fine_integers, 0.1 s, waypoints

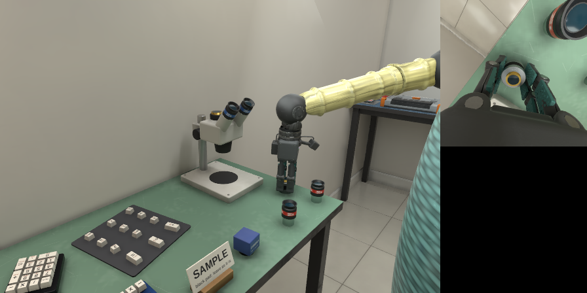R 621 -176 29, 1 0 -100, -61 79 -1, 39. Camera 41 452 465, 78 -52 -35, -56 -83 -2
62074,-17633,2881,-10136,29597,-53,3914

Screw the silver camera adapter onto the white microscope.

62134,-17638,2918,-10023,29677,141,2647
